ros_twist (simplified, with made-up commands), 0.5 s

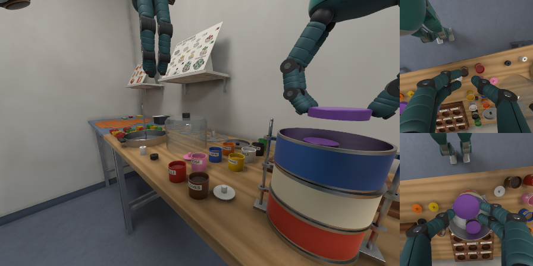R 395 67 228, 0 0 -100, 5 100 0, 42, tips 0 -29 145, 12 31 146, -12 28 146. L 291 305 287, -1 1 -100, 26 96 1, 17, tips 0 18 146, 12 -16 147, -12 -17 147. Base. Head 46 14. Camera 173 67 230, 68 70 -25, 72 -70 0

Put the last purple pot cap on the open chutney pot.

right_twist: {linear: {x: 0.070, y: -0.003, z: -0.055}, angular: {x: -0.01, y: -0.01, z: 0.00}}
right_gripper: {position: 0.027}
right_thumb: {thumb_x: 0.000, thumb_y: 0.000, thumb_z: 0.000}
right_index: {index_x: 0.000, index_y: 0.000, index_z: 0.000}
right_middle: {middle_x: 0.000, middle_y: 0.000, middle_z: 0.000}
left_twist: {linear: {x: 0.000, y: 0.000, z: 0.000}, angular: {x: 0.00, y: 0.00, z: 0.00}}
left_gripper: {position: 0.017}
left_thumb: {thumb_x: 0.000, thumb_y: 0.000, thumb_z: 0.000}
left_index: {index_x: 0.000, index_y: 0.000, index_z: 0.000}
left_middle: {middle_x: 0.000, middle_y: 0.000, middle_z: 0.000}
cmd_vel: {linear: {x: 0.000, y: 0.001}, angular: {z: 0.000}}
head: {pan: 0.00, tilt: 0.00}
